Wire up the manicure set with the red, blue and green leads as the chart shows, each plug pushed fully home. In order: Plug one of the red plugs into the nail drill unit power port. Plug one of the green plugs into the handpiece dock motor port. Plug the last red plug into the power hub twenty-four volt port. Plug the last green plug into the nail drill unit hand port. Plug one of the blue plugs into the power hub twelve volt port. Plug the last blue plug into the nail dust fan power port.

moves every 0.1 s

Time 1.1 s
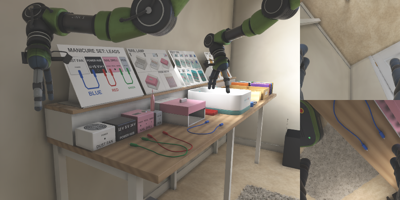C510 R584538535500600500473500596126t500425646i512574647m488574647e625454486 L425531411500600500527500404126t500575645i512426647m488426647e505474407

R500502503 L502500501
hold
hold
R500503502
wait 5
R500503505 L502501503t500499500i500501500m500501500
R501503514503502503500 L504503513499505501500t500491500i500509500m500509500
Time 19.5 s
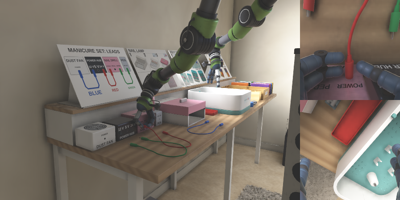C510 R601540623497600504490495599126t500425646i512574647m488574647e635451566 L492584519497600494434494425019t500519629i512482630m488482630e548485473

Lt500502501m500498501
hold
L503496499
L504488499m500501500
L507478497
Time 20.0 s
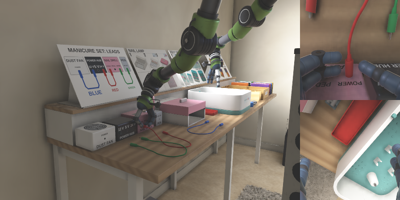C510 R601540623497600504490495599126t500425646i512574647m488574647e635451566 L493581519497600494434494425023t500521630i512480631m488480631e549486471

L512471493
L514475480
L511487464500501501500
L505500454
L500508452
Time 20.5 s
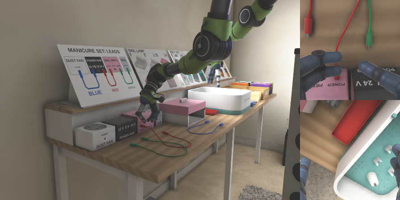C510 R601540622497600504490495599126t500425646i512574647m488574647e635451566 L496574506496600495434493425023t500521630i512480631m488481631e557491456

L498509458500501500500
L498509466
L500506477
L501504487
hold
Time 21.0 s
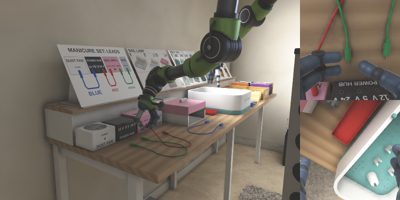C510 R601540622497600504490495599126t500425646i512574647m488574647e635451566 L495577494496600495433494426023t500521630i512480631m488481631e562493447

hold
hold
L500506502500498501500
L500513503500496501500
L500519503500494501500
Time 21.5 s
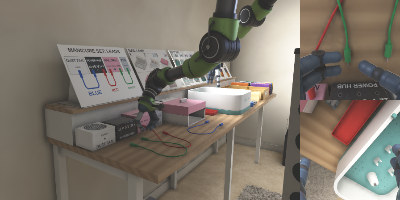C510 R601540622497600504490495599126t500425646i512574647m488574647e635451566 L495580495496600495436493424023t500521630i512480631m488481631e561493448

L500521502500493500500
L500520501500494500500
L501519501
L502517500
L502514500
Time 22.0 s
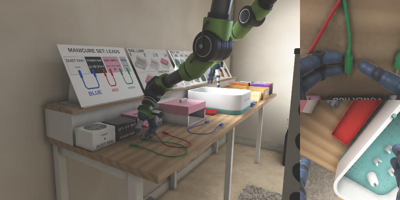C510 R601540623497600504490495599126t500425646i512574647m488574647e635451566 L494589495496600494440493420023t500521630i512480631m488481631e557492454

L502511500
L502508500
L502505500
Li500500501
Li500500501m500499501
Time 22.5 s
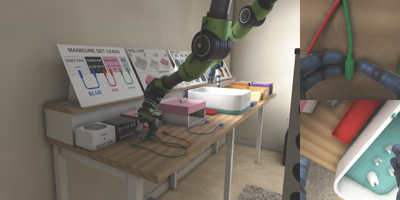C510 R601540622497600504490495599126t500425646i512574647m488574647e635451566 L495591495496600495440493420023t500521630i512481630m488482630e556491455

hold
L501503499t500499500
Lt500495500i500504501m500503501
Lm500504501
Lt500495500i500504501
Lt500495500i500504500m500505500
Lt500495500i500505500m500505500
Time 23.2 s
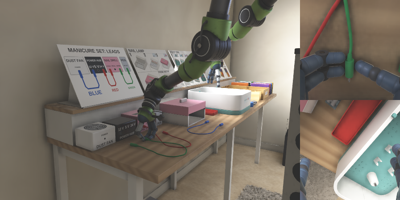C510 R601540622497600504490495599126t500425646i512574647m488574647e635451566 L494591496496600495440493420013t500515629i512485630m488486630e556491455

Lt500495500
Lt500501501i500504501m500499501
Lt500498499i500501500m500501500
Lt500494496i500504498m500505498
Lt500489493i500507496m500508496
